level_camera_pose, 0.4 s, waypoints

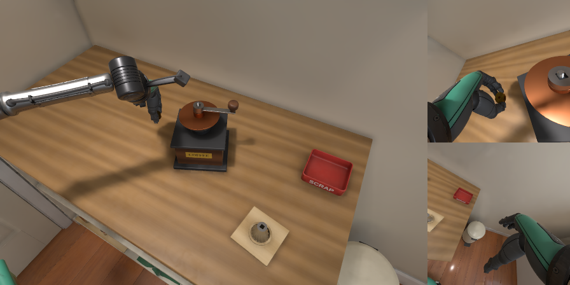R 243 299 1, 0 100 0, 70 0 71, 96, tips 15 -12 123, 21 106 124, 4 106 125, -13 107 122, -28 104 102. L -171 484 496, 0 100 0, 14 0 -99, 19, tips 14 -30 124, 23 -64 125, 5 -64 125, -10 -43 56, -22 -42 51. Base. Camera 1429, -2 78 63, 100 3 0
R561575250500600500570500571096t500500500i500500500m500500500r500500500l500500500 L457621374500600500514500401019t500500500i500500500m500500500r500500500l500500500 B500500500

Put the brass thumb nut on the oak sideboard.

L453640375500600500464500407004t503474490i498515494m500512495
